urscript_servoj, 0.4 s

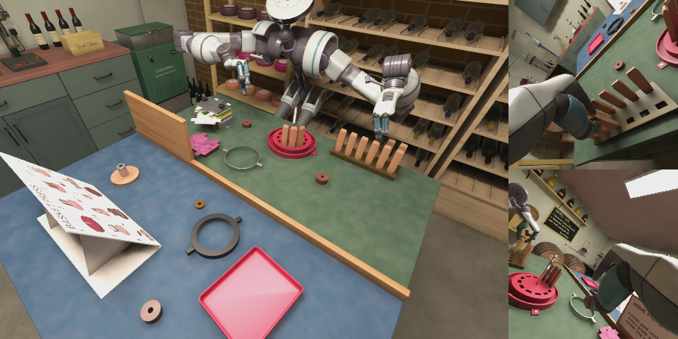R joints 129 47 -86 130 29 -28 68, 654 107 194, 38 60 -71, 39 59 71, 24, tips 21 27 153, 22 89 154, 8 54 93. L joints 22 65 53 119 58 -95 3, 531 681 129, 4 28 -96, -99 -12 -7, 8, tips 21 -38 153, 23 -78 155, 9 -55 93. Torso joints 272. Base. Camera 1450 778 660, -58 -45 -67, -62 79 1
servoj([2.2592, 0.8209, -1.5005, 2.2647, 0.5064, -0.4938, 1.1817]) # right
rq_move(204) # right
set_thumb([0.021, 0.027, 0.153]) # right
set_index([0.022, 0.089, 0.154]) # right
set_middle([0.008, 0.054, 0.093]) # right
servoj([0.3904, 1.1327, 0.9205, 2.0848, 1.0157, -1.6579, 0.0507]) # left
rq_move(238) # left
set_thumb([0.021, -0.038, 0.153]) # left
set_index([0.023, -0.078, 0.155]) # left
set_middle([0.009, -0.055, 0.093]) # left
set_torso([0.272])
set_base([0.000, 0.000, 0.0000])

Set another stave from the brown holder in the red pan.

rq_move(205) # right
set_thumb([0.022, 0.027, 0.153]) # right
set_index([0.022, 0.089, 0.155]) # right
servoj([0.3816, 1.1140, 0.9148, 2.0902, 1.0038, -1.6466, 0.0437]) # left
rq_move(255) # left
set_thumb([0.022, -0.045, 0.153]) # left
set_index([0.024, -0.071, 0.155]) # left
set_middle([0.008, -0.055, 0.092]) # left
